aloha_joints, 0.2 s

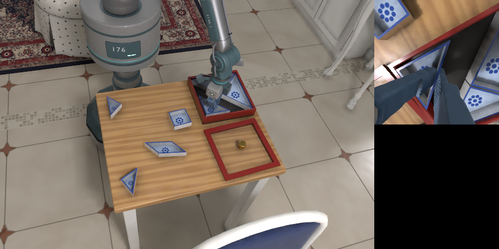R joints -37 49 100 1 31 -17, 477 343 35, -1 1 -100, -80 60 1, 2. Torso joints 183. Base. Camera 1236 44 1007, -56 15 -81, 13 99 9
[-0.649, 0.855, 1.743, 0.025, 0.542, -0.303, 0.03, 0.183, 0.000, 0.000, 0.000]

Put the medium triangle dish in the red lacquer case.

[-0.650, 0.865, 1.742, 0.024, 0.532, -0.302, 0.00, 0.183, 0.000, 0.000, 0.000]
